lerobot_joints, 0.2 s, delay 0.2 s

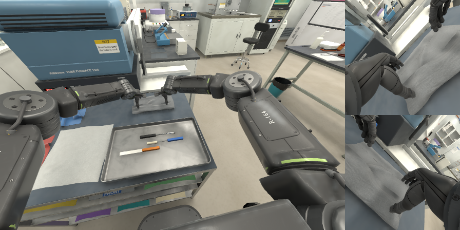R joints 95 16 -117 63 67 -40 60, 711 -78 51, 11 1 -99, 99 12 11, 70, tips 12 -2 104, 18 80 105, 3 80 105, -11 81 102, -23 81 89. L joints 96 16 -118 63 69 -39 59, 712 83 52, 11 -1 -99, -99 12 -11, 70, tips 12 2 104, 18 -81 105, 3 -81 105, -11 -81 102, -23 -81 89. Torso joints 616. Base. Camera 134 -15 507, 68 -13 -72, -19 -98 0
{"right_j1.pos": 95.1, "right_j2.pos": 16.1, "right_j3.pos": -116.5, "right_j4.pos": 63.0, "right_j5.pos": 67.1, "right_j6.pos": -40.0, "right_j7.pos": 59.8, "right_grip.pos": 87, "right_thumb_x.pos": 12.2, "right_thumb_y.pos": -2.2, "right_thumb_z.pos": 104.2, "right_index_x.pos": 17.6, "right_index_y.pos": 80.4, "right_index_z.pos": 105.2, "right_middle_x.pos": 3.1, "right_middle_y.pos": 80.5, "right_middle_z.pos": 105.2, "right_ring_x.pos": -10.9, "right_ring_y.pos": 81.2, "right_ring_z.pos": 102.3, "right_little_x.pos": -23.0, "right_little_y.pos": 81.2, "right_little_z.pos": 89.2, "left_j1.pos": 95.9, "left_j2.pos": 16.3, "left_j3.pos": -118.2, "left_j4.pos": 62.9, "left_j5.pos": 68.7, "left_j6.pos": -38.5, "left_j7.pos": 59.2, "left_grip.pos": 87, "left_thumb_x.pos": 12.3, "left_thumb_y.pos": 2.2, "left_thumb_z.pos": 104.4, "left_index_x.pos": 17.7, "left_index_y.pos": -80.6, "left_index_z.pos": 105.4, "left_middle_x.pos": 3.1, "left_middle_y.pos": -80.6, "left_middle_z.pos": 105.1, "left_ring_x.pos": -11.0, "left_ring_y.pos": -81.2, "left_ring_z.pos": 102.5, "left_little_x.pos": -23.1, "left_little_y.pos": -81.2, "left_little_z.pos": 89.3, "t1.pos": 615.6, "forward.pos": 0.0, "left.pos": 0.0, "turn_left.pos": 0.0}

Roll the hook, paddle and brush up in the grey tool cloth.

{"right_j1.pos": 94.8, "right_j2.pos": 17.2, "right_j3.pos": -116.1, "right_j4.pos": 65.6, "right_j5.pos": 74.9, "right_j6.pos": -41.3, "right_j7.pos": 50.6, "right_grip.pos": 87, "right_thumb_x.pos": 12.3, "right_thumb_y.pos": -2.3, "right_thumb_z.pos": 104.2, "right_index_x.pos": 17.6, "right_index_y.pos": 80.7, "right_index_z.pos": 105.1, "right_middle_x.pos": 3.1, "right_middle_y.pos": 80.7, "right_middle_z.pos": 105.2, "right_ring_x.pos": -10.9, "right_ring_y.pos": 81.4, "right_ring_z.pos": 102.2, "right_little_x.pos": -22.9, "right_little_y.pos": 81.5, "right_little_z.pos": 89.7, "left_j1.pos": 95.1, "left_j2.pos": 17.0, "left_j3.pos": -116.7, "left_j4.pos": 65.4, "left_j5.pos": 75.9, "left_j6.pos": -40.6, "left_j7.pos": 50.1, "left_grip.pos": 87, "left_thumb_x.pos": 12.4, "left_thumb_y.pos": 2.2, "left_thumb_z.pos": 104.4, "left_index_x.pos": 17.7, "left_index_y.pos": -80.8, "left_index_z.pos": 105.4, "left_middle_x.pos": 3.1, "left_middle_y.pos": -80.9, "left_middle_z.pos": 105.1, "left_ring_x.pos": -10.9, "left_ring_y.pos": -81.5, "left_ring_z.pos": 102.4, "left_little_x.pos": -23.0, "left_little_y.pos": -81.3, "left_little_z.pos": 89.6, "t1.pos": 616.8, "forward.pos": 0.1, "left.pos": 0.0, "turn_left.pos": 0.0}
